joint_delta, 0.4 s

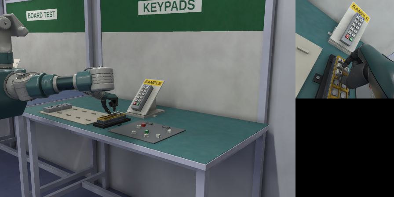R joints 108 64 -118 129 31 -63 90, 538 -187 890, 31 1 -95, 95 -7 31, 9, tips 15 30 124, 15 64 126, 7 44 68, -10 41 61, -22 40 55. Torso joints 579. Base. Camera -648 -1428 1300, 76 63 -20, 64 -77 0

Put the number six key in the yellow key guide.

R549636505475620582300505t500497500i500503500m500500503r500500502l501499503 B500500500
